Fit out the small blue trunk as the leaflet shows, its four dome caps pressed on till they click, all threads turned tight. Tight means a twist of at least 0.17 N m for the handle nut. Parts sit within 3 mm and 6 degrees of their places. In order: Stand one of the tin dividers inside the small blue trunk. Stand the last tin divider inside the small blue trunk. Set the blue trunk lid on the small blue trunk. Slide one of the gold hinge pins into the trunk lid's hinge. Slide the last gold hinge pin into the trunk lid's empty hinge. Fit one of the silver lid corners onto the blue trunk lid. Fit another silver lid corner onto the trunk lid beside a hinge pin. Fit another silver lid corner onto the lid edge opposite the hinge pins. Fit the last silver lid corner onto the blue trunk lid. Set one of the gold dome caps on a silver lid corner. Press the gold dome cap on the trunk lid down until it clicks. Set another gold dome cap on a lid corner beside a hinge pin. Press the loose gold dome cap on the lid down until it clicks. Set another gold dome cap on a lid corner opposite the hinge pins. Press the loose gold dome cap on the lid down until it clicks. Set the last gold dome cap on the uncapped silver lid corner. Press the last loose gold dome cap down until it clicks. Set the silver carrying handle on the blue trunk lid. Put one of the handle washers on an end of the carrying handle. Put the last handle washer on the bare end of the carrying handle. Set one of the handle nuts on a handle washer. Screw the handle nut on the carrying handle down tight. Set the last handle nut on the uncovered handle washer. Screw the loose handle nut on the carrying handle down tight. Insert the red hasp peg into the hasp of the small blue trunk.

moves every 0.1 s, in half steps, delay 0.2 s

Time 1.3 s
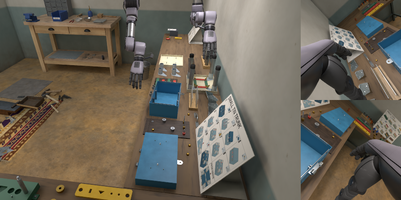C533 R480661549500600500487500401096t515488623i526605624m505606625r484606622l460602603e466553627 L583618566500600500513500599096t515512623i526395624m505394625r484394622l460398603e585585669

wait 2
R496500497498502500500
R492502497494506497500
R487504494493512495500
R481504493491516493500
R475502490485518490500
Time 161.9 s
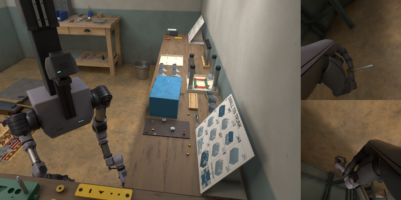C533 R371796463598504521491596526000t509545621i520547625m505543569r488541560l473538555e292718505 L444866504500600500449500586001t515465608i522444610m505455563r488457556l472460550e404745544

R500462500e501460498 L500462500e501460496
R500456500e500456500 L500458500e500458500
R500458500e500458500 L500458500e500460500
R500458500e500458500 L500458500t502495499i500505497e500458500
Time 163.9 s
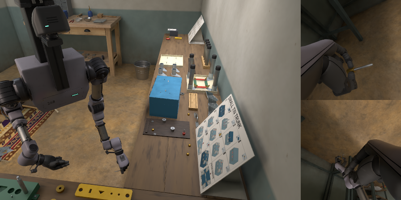C533 R371751463598504521491596526000t509545621i520547625m505543569r488541560l473538555e292673505 L444821504500600500449500586001t516465609i522444610m505455563r488457556l472460550e404700544

R500458500e500458500 L501458498e500458500
R500458500e500458500 L500460500e500460500
R500460500e500460500 L500460500e500460500
R500460500e500460500 L500460500e500460500
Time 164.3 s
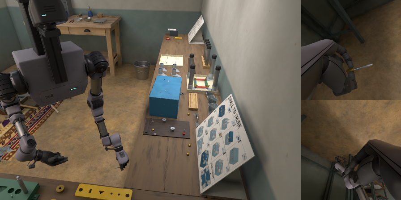C533 R371742463598504521491596526000t509545621i520547625m505543569r488541560l473538555e292665505 L444812504500600500449500586001t516465609i522444610m505455563r488457556l472460550e404691544

R500462500e501462498 L500462500e502460497
R500468500e502464497 L500468500e506462489
R500476500e502470497 L500476500e507470488
R500482500e501480498 L500482500e504480495
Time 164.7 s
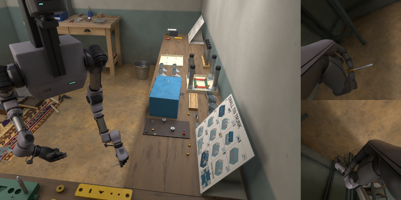C533 R371734463598504521491596526000t509545621i520547625m505543569r488541560l473538555e292656504 L444804504500600500449500586001t516465609i522444610m505455563r488457556l472460550e405683543

R500488500e500488500 L500488500t501495497e500488500
hold
L500498500
hold
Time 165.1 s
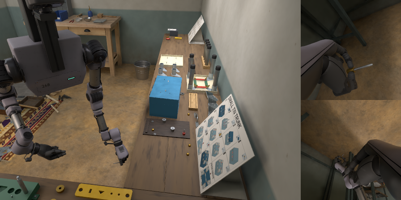C533 R371731463598504521491596526000t509545621i520547625m505543569r488541560l473538555e292653504 L444800504500600500449500586001t516465608i522444610m505455563r488457556l472460550e405680542

hold
hold
R500494500 L500494500
R500484500e500484500 L500484500e500484500
R500474500e501472498 L500474500e502472497
